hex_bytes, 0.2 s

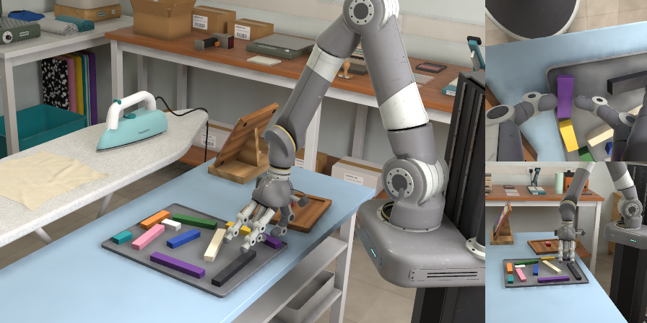R 110 900 1615, -10 99 -10, -69 -14 -71, 25, tips 0 -25 158, 30 125 157, 0 23 160, -30 125 157. Base. Camera 1698, 2 39 92, 100 -5 0

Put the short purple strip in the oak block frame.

8067FC80C800800800D6B800800800800800800800800800800800800800800800
